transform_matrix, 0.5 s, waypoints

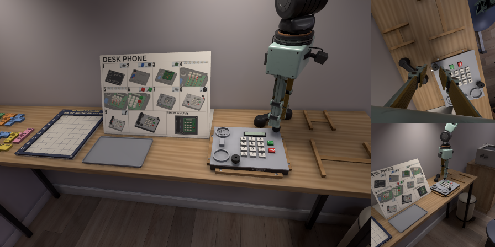R 333 -684 86, 0 0 -100, 46 89 0, 43. Camera 480 -83 520, 21 -77 -61, -98 -18 -11
matrix: -0.888 0.459 -0.001 0.333 0.459 0.888 -0.003 -0.684 -0.001 -0.003 -1.000 0.086; gripper: 0.043

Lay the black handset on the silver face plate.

matrix: -0.992 -0.123 0.002 0.329 -0.123 0.992 -0.026 -0.738 0.001 -0.026 -1.000 0.095; gripper: 0.044
